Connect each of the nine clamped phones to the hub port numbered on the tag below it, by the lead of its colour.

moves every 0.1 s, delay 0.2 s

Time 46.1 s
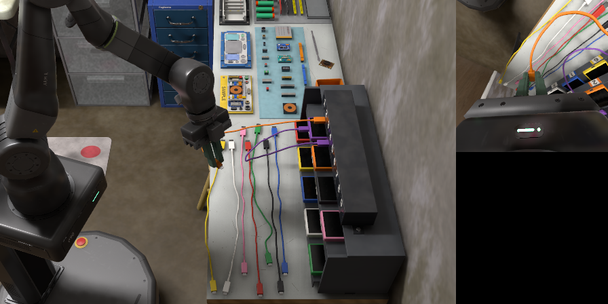C550 R499749458522595479567501574012e424626464

R539501513500481499500
R540502510500481500500
R541504509500481500500
R541505506500481499500
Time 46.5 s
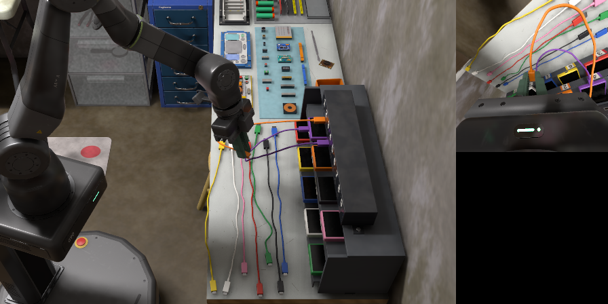C550 R519750465528595488540500592012e434631466

R540506504500481499500
R539508503500482500500
R536509502500483500500
R529508501500486500500
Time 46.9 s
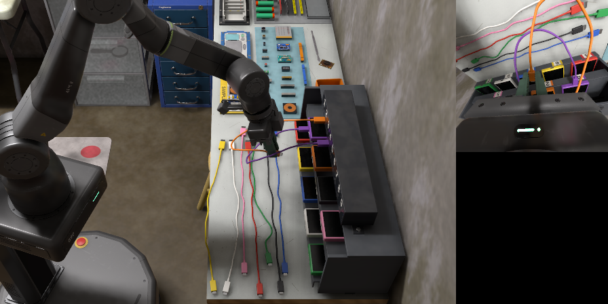C550 R537754467530595496513500599012e446638466

R522507500500489499500
R515506500
R511504500
R506502499
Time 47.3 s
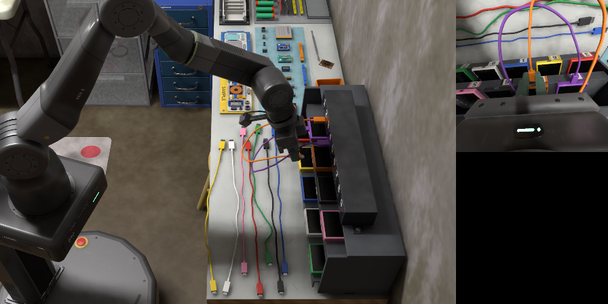C550 R546757467531595500500500600012e454644466

R502500499
hold
hold
hold
hold
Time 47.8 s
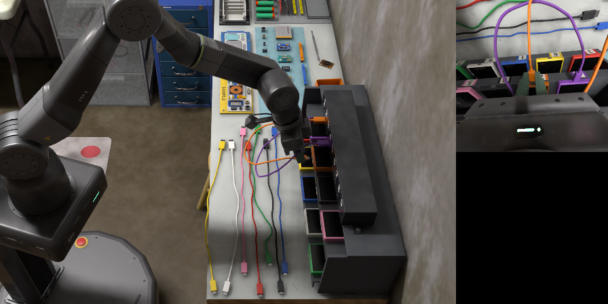C550 R548758467531595500500500600012e456646466

hold
R501500500
R504500500
R504500499
R503499499
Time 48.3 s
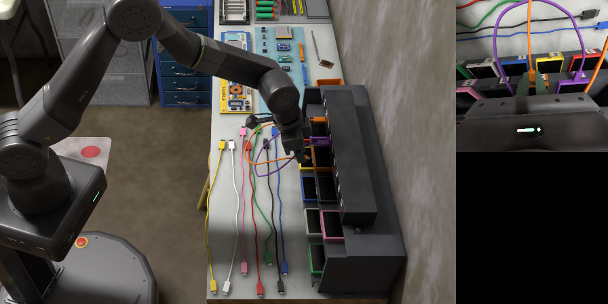C550 R549758467531595500500500600012e457646466

R503498499
R504500500
R506500500
R508500500
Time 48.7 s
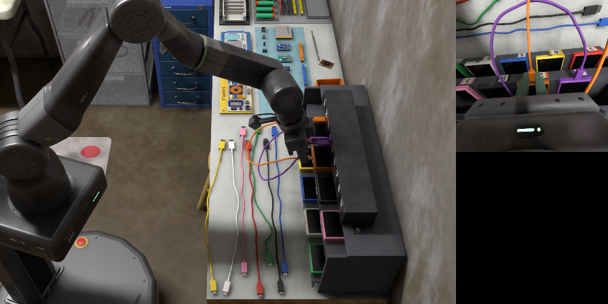C550 R550758467531595500500500600012e458647466

R510500499
R510500499500499500500
R511500500
R511500500
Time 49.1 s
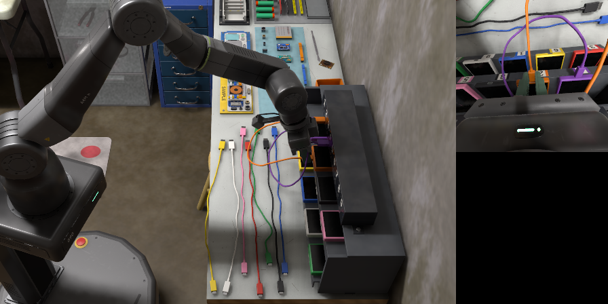C550 R551758467529596500500500600012e459649466

hold
hold
hold
R507500500
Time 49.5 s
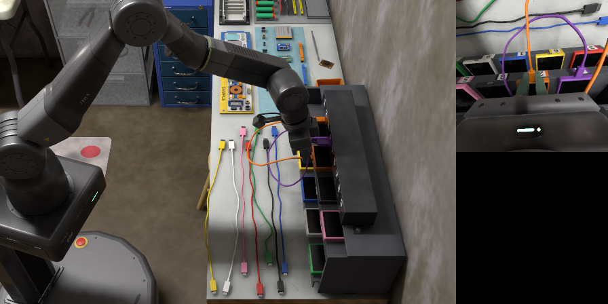C550 R551758467528596500500500600012e460649466

R503500500
R500500500
R498500499
hold
hold
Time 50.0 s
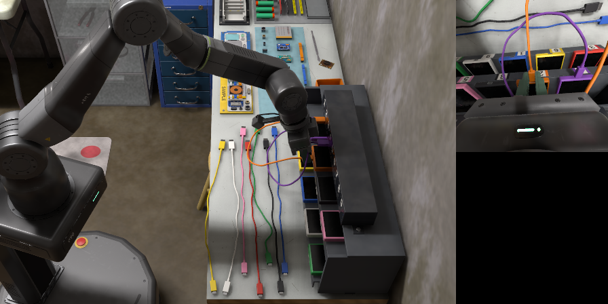C550 R551758467530595500500500600012e458648466

hold
R498500500500500500510
hold
hold
hold
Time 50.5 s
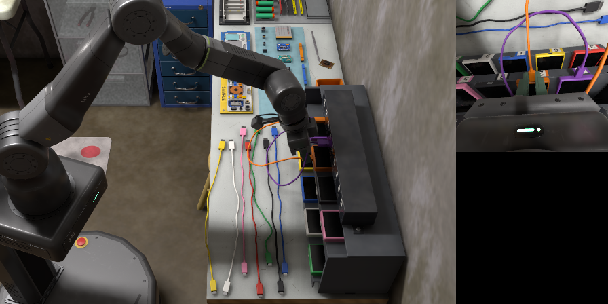C550 R551758467531595500500500600012e458648466

hold
hold
R499498499
hold
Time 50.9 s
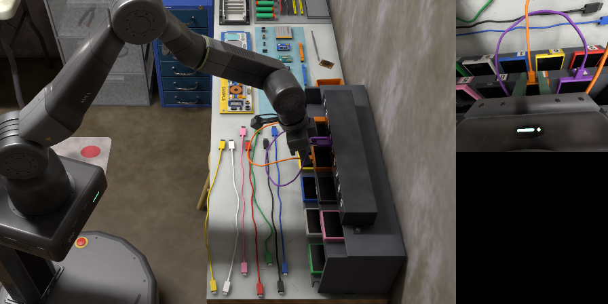C550 R551758467531595500500500600022e458648466

hold
hold
R496491499500501500500
R492481499500503500500
R488470499500508500500
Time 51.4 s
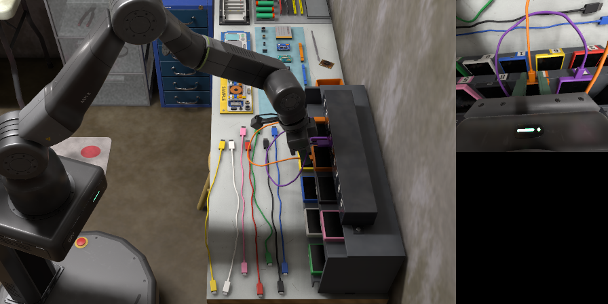C550 R551757467531595500500500600022e457647466

R486463497500514500500
R484460492500517500500
R484461486500518500500
R486466475500518500500
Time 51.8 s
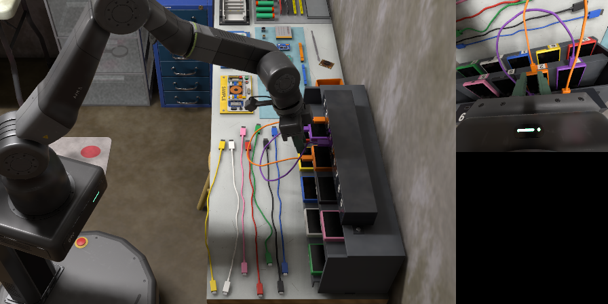C550 R544740465530595493522500598022e448639465

R488474466500518500500
R490483460500518500500
R492490457500518500500
R493497455500518500500
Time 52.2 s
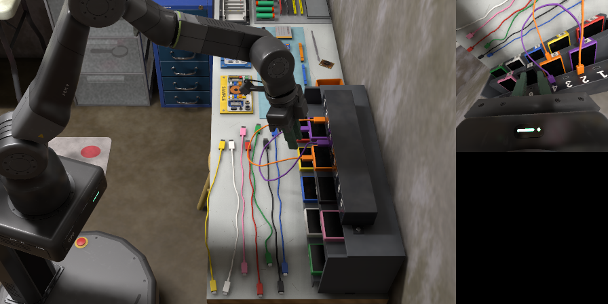C550 R540731452528595486544500590022e441634460

R494502454500518500500
R495506455500518500500
R495510457500518500500
R495515458500518500500
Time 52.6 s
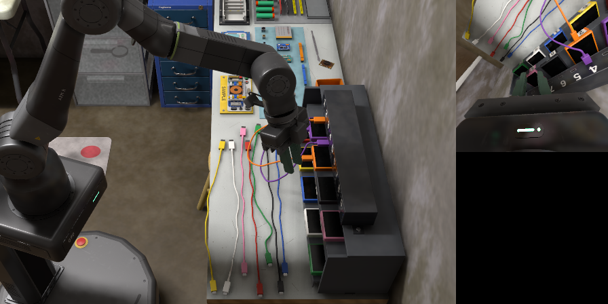C550 R538732430522595479570500572022e443634454

R496519460499518500500
R496524463499518500500
R497529468500518500500
R497535474500518500500
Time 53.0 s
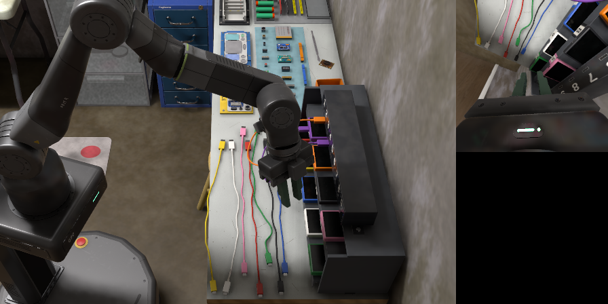C550 R536742413515595474587500550022e449638448

R498539480499518500500
R498542486499518500500
R498542492500518499500
R498539496500516499500
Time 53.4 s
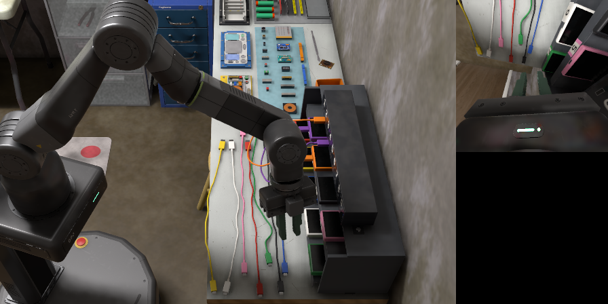C550 R536757406508595470596501527022e459647444

R499535499500514500500
R499529500500511500500
R499523500500509500500
R499515500500506500500
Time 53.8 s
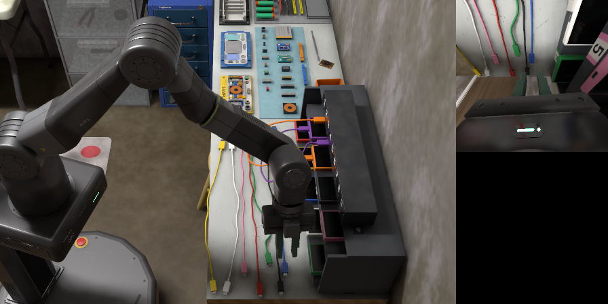C550 R535773405502595469600500506022e468657443

R499509500500503500500
R499504500
R499501500
R499500500500500499500
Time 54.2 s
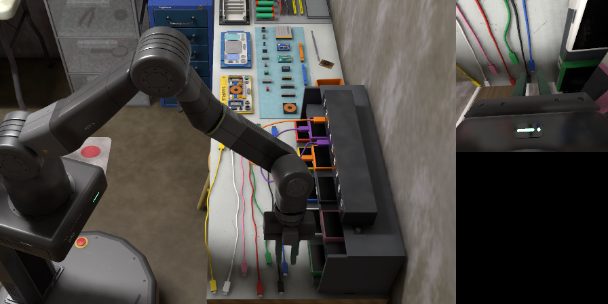C550 R535778405499595469600501500022e471660443

hold
hold
R500502501502500502500
R501505502504500505500
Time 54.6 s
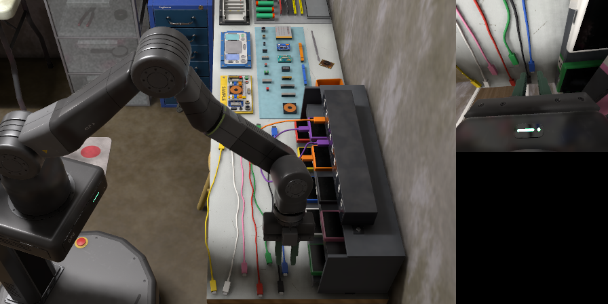C550 R535778405500595469600500500022e471660443

R501509502505500507500
R499512501506500507500
R498512500504500505500
R498511499
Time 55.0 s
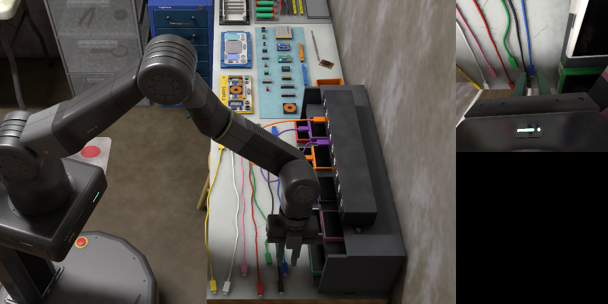C550 R536783406491597477600510500022e474665441

R498506500
hold
hold
R499499500500500500478
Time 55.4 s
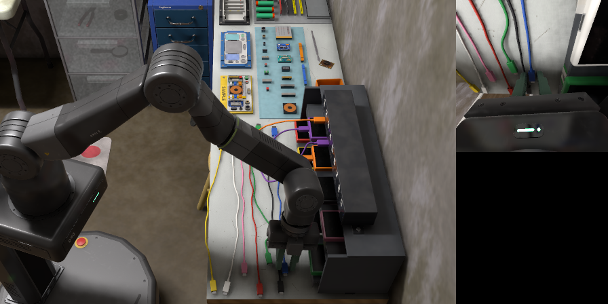C550 R535785406490597477599511500022e476668441

hold
hold
hold
hold
hold
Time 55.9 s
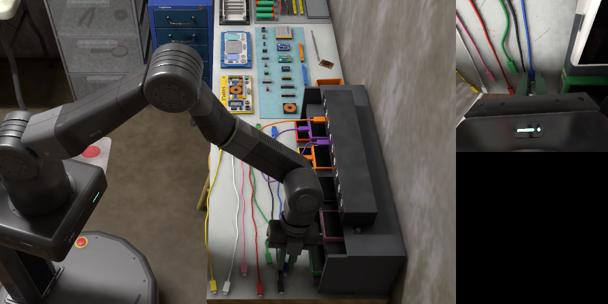C550 R535785406489597477599511500012e476668441

R497492504
R494483509500498499500
R488473517500492499500
R483467523500486499500
R479464527501483499500
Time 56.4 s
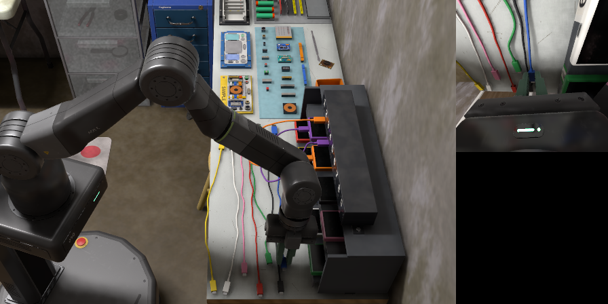C550 R532777411493597477599510508012e472661443

R476464528501482500500
R475465528500482500500
R474466528500482499500
R473466527501482499500
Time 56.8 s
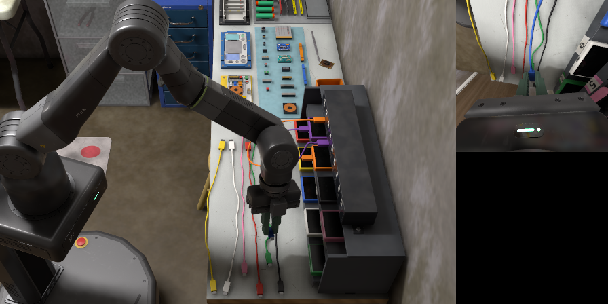C550 R522762423500597476593508535012e457645451

R471466526501482500500
R469466525501482500500
R468469521501482499500
R467479510501482499500
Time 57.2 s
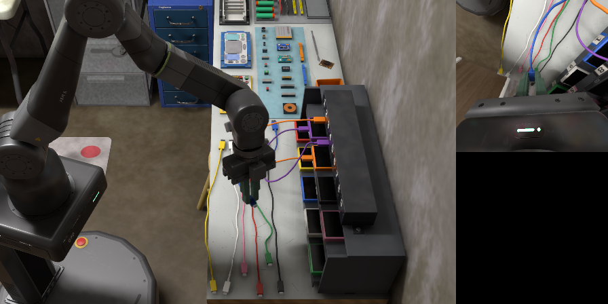C550 R510747435508597478580507559012e438631455

R471492499501482500500
R491513488501483500500
R512532483500483500500
R527540488500482500500
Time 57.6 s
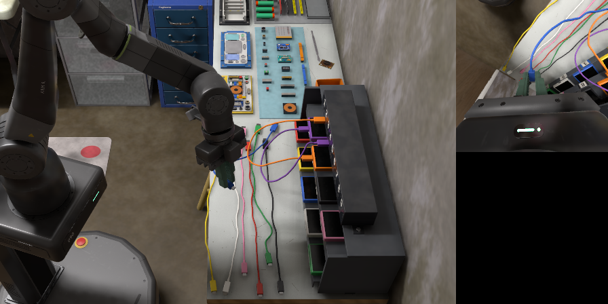C550 R501746435514597482564505577012e427626454

R532538497501482499500
R534533507501482498500
R535529515501482499500
R535524523501482499500
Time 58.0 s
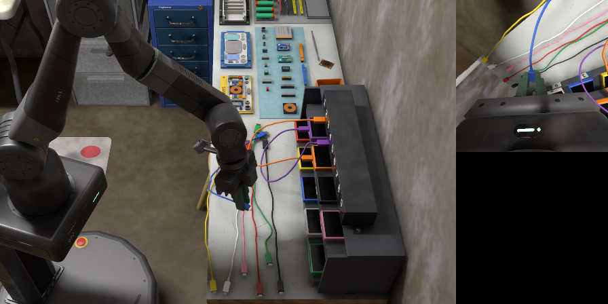C550 R517764433519597488537504593012e445635453

R535520529501482499500
R532514532501482499500
R529509532501484500500
R523505527501487500500
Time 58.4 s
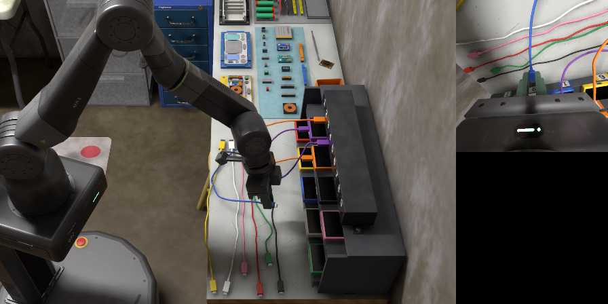C550 R530772444522597494514503599012e457645457

R517503521501491499500
R513500513501495499500
R510499507
R506499503
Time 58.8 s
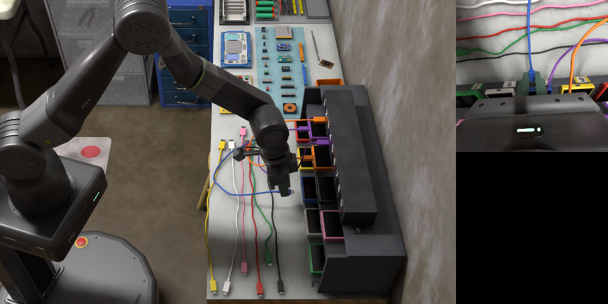C550 R540774454523597498499502600012e462650461

hold
hold
R499499499
hold
hold
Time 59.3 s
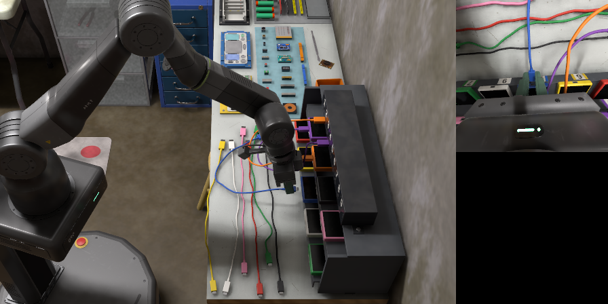C550 R541774455523597498500502600012e462651462

R501499499496500500500
R503499499493500500500
R504500499494500500500
R503499499
R503499499
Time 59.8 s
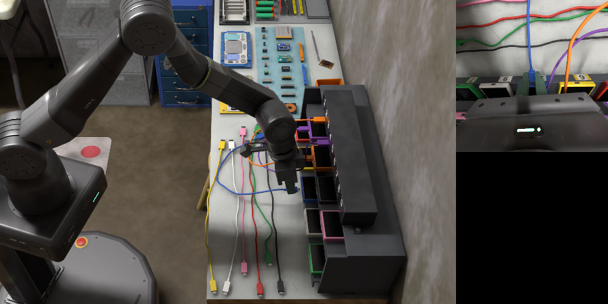C550 R543774454522597491500509600012e463652464

R505499500
R506499500
R508500499
R509500499
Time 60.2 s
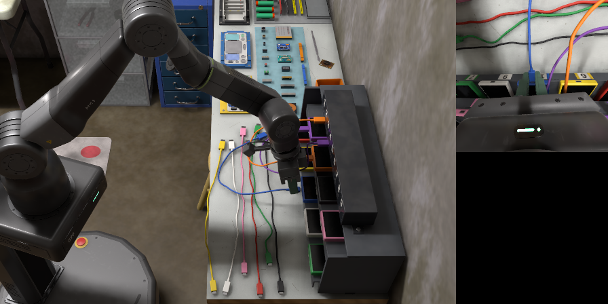C550 R544774454522597491500510600012e464654464

R511500499
hold
R511500500
hold
